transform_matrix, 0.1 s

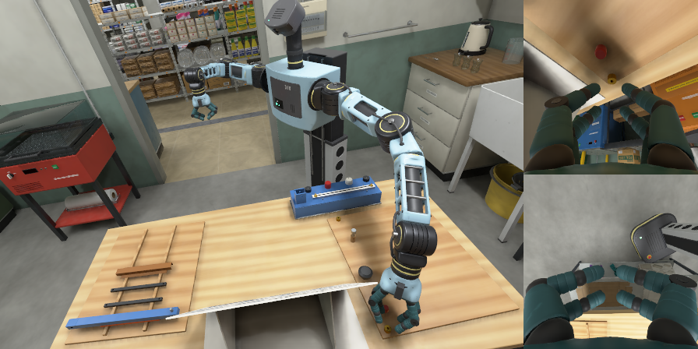R 363 -339 235, 0 0 -100, -87 50 0, 13, tips 19 -15 109, 19 14 109, -19 15 109, -19 -15 109. L 411 742 67, 37 15 -92, -39 92 -1, 28, tips 19 22 131, 19 -22 131, -19 -22 131, -19 21 131. Base. Camera 761 872 770, -38 -71 -60, -82 56 -14
right matrix: -0.500 -0.866 0.001 0.363 -0.866 0.500 -0.001 -0.339 0.000 -0.001 -1.000 0.235; gripper: 0.013; thumb: 0.019 -0.015 0.109; index: 0.019 0.014 0.109; middle: -0.019 0.015 0.109; ring: -0.019 -0.015 0.109
left matrix: -0.843 -0.392 0.369 0.411 -0.363 0.920 0.148 0.742 -0.398 -0.009 -0.918 0.067; gripper: 0.028; thumb: 0.019 0.022 0.131; index: 0.019 -0.022 0.131; middle: -0.019 -0.022 0.131; ring: -0.019 0.021 0.131
base: 0.000 0.000 0.000

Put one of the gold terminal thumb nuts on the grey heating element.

right matrix: -0.500 -0.866 0.001 0.363 -0.866 0.500 0.000 -0.339 -0.001 -0.001 -1.000 0.235; gripper: 0.012; thumb: 0.019 -0.014 0.109; middle: -0.019 0.014 0.108; ring: -0.019 -0.014 0.108
left matrix: -0.776 -0.516 0.363 0.426 -0.470 0.857 0.214 0.753 -0.421 -0.005 -0.907 0.061; ring: -0.019 0.022 0.131
